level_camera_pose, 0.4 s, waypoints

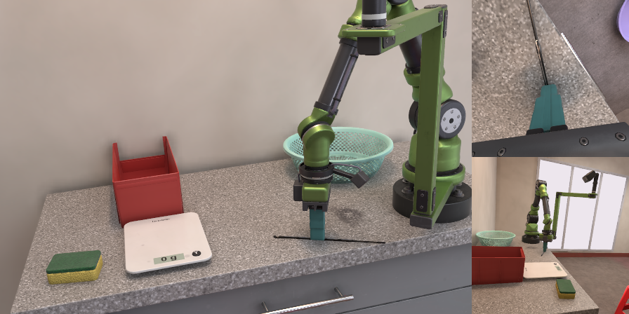R 133 522 944, 0 100 0, -24 -1 -97, 0. Camera 540, -2 34 94, 100 7 0
R533631486500600500476499403000

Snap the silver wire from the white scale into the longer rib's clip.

R533630486500600500476500403000
